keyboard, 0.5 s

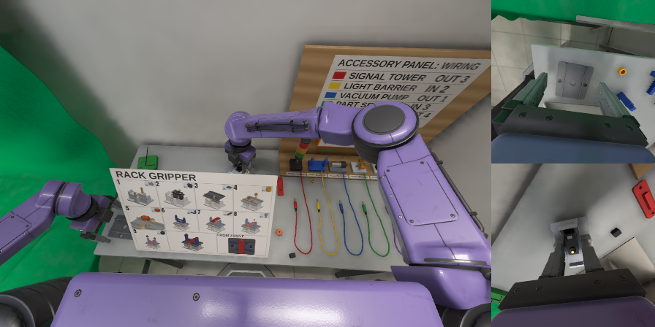R -19 623 385, -1 100 -1, 80 0 -60, 34. L -429 639 178, 0 100 0, 12 0 99, 94. Base. Head 1 58. Camera 1538, 0 84 54, 100 0 0

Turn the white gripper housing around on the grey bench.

R> a13 f4 s8 q21 z40
